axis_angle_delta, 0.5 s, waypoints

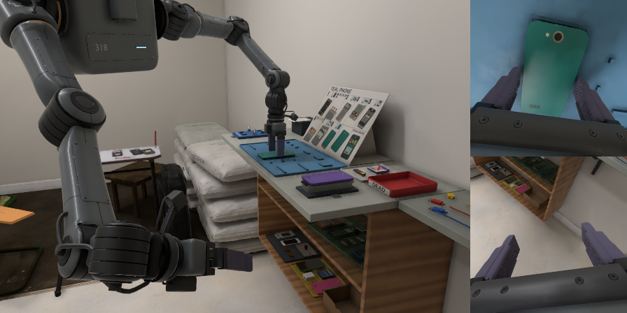R 592 -242 60, 14 84 -52, 92 8 37, 94. L 272 555 28, 0 0 -100, 76 -64 0, 80. Base. Camera 918 -653 412, -55 78 -28, 82 57 -3

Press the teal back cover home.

right position: 0.0 0.0 0.0
left position: -0.1 0.0 0.6; rotation: -0.16 -0.10 0.98 0.1; gripper: 4.2
base: 0.0 0.0 0.0
